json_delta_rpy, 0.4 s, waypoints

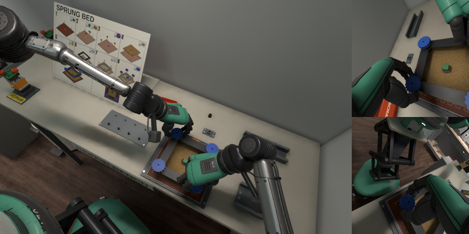R 413 -187 59, 0 0 -100, -72 69 0, 38, tips 14 19 125, 24 71 126, 6 73 125, -10 41 66, -22 39 59. L 506 -31 55, 0 1 -100, -83 56 1, 35, tips 17 -23 124, 23 -74 125, 6 -71 124, -10 -40 60, -21 -40 54. Base. Camera 257 -211 603, 45 34 -83, 65 -76 4

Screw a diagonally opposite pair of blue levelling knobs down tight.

{"right": {"position": {"x": 0.2, "y": -0.5, "z": -0.5}, "rotation": {"roll": 0.3, "pitch": -0.2, "yaw": -35.7}, "grip": 0.21, "thumb": {"thumb_x": 1.7, "thumb_y": 13.9, "thumb_z": -2.5}, "index": {"index_x": -0.8, "index_y": -7.7, "index_z": -1.6}, "middle": {"middle_x": 0.0, "middle_y": -5.5, "middle_z": -1.4}, "ring": {"ring_x": 0.0, "ring_y": 0.0, "ring_z": -3.0}, "little": {"little_x": 1.0, "little_y": 0.0, "little_z": -3.0}}, "left": {"position": {"x": -0.3, "y": -1.3, "z": 0.0}, "rotation": {"roll": -0.6, "pitch": 0.2, "yaw": -35.7}, "grip": 0.19, "thumb": {"thumb_x": -0.8, "thumb_y": -11.8, "thumb_z": -2.2}, "index": {"index_x": 0.5, "index_y": 7.9, "index_z": -0.7}, "middle": {"middle_x": 0.0, "middle_y": 3.8, "middle_z": -0.9}, "ring": {"ring_x": 0.0, "ring_y": -1.4, "ring_z": -2.7}, "little": {"little_x": -0.2, "little_y": -1.0, "little_z": -2.3}}, "base": {"forward": 0.1, "left": 0.1, "turn_left": 0.0}}
